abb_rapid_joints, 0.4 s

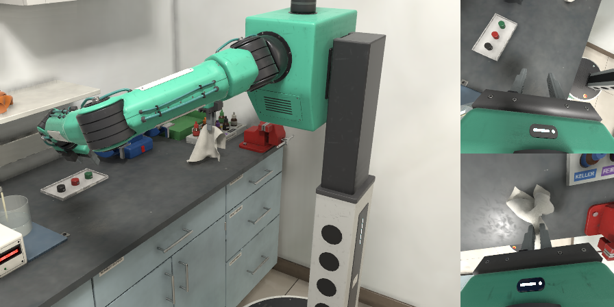R joints 55 48 -74 104 65 -84 54, 537 -243 151, 0 1 -100, 0 -100 -1, 11. L joints 60 69 -78 93 117 -53 -69, 582 364 217, 17 -62 -77, -97 -26 0, 45. Torso joints 800. Base. Camera -520 1298 832, 49 -78 -39, -85 -53 1
T_ROB_R: MoveAbsJ [54.9,47.9,-74.4,104.5,65.1,-84.3,54.4], vmax, fine, tool0;
T_ROB_R: g_MoveTo 11.5;
T_ROB_L: MoveAbsJ [60.2,69.4,-78.5,92.6,117.3,-53.1,-69.4], vmax, fine, tool0;
T_ROB_L: g_MoveTo 44.7;
Set_torso [800.3];
Set_base [0.0,0.0,0.0];

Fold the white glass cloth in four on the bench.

T_ROB_R: MoveAbsJ [53.3,49.7,-74.3,103.3,64.6,-82.2,52.0], vmax, fine, tool0;
T_ROB_R: g_MoveTo 6.3;
T_ROB_L: MoveAbsJ [60.2,69.3,-78.5,92.5,117.3,-53.1,-69.4], vmax, fine, tool0;
Set_base [0.0,-0.1,0.0];
